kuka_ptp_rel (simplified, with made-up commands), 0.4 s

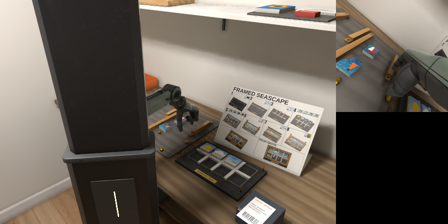R joints 46 -12 104 -2 -55 3, 380 -293 81, 1 0 -100, 66 -75 1, 42, tips 19 15 149, 19 98 149, 8 52 90, -13 48 79. Torso joints 826. Base. Camera -776 -137 782, 88 -5 -47, -7 -100 -3

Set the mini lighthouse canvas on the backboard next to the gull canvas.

PTP_REL {A1 -16.97, A2 4.26, A3 -3.80, A4 -11.89, A5 -2.71, A6 19.81}
GRIP(41.5)
